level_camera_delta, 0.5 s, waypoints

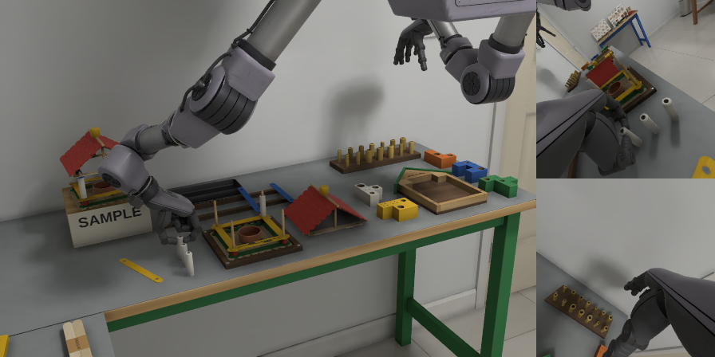R 394 311 1614, 0 100 0, -39 0 92, 96, tips 15 -12 123, 26 105 124, 5 106 125, -16 106 122, -40 102 103. L -223 592 1114, 0 100 0, -92 0 -38, 3, tips 16 -32 108, 22 -55 110, 5 -44 70, -11 -41 62, -27 -38 56. Base. Camera 628, -2 37 93, 100 5 0

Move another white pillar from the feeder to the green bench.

R500500500 L500500500501499501503t500502500i500498500m500500501r500500500l500500501 B500500500
